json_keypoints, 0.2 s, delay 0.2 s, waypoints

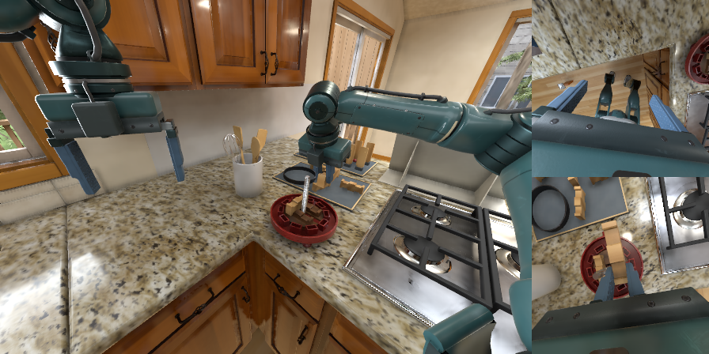R 471 -314 205, 19 -33 -93, -89 -46 -2, 21. L 408 85 301, 0 0 -100, 0 -100 0, 110. Base. Camera 115 -28 435, 83 -28 -48, -31 -95 0
{"right": {"points": [448.4, -274.8, 316.7, 489.0, -304.5, 205.7, 452.4, -323.3, 205.0]}, "left": {"points": [407.5, 85.4, 421.3, 407.7, 20.3, 301.4, 407.5, 150.3, 301.3]}, "base": [0.0, 0.0, 0.000]}

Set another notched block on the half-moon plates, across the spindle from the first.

{"right": {"points": [433.7, -234.2, 253.6, 470.5, -265.6, 142.7, 443.8, -280.6, 142.3]}, "left": {"points": [407.8, 85.3, 420.9, 408.0, 20.2, 301.0, 407.8, 150.2, 300.9]}, "base": [0.2, 0.1, 0.000]}
